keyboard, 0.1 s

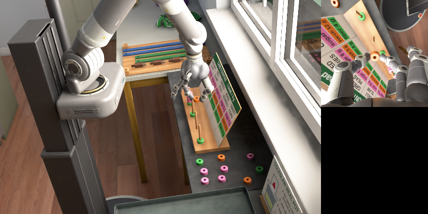R 51 918 1392, 0 100 0, -88 0 47, 23, tips 0 -23 176, 30 97 176, 0 23 178, -30 94 176. Camera 1083, -6 56 82, 99 11 0

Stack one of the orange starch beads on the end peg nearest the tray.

> f2 s22 e3 x15
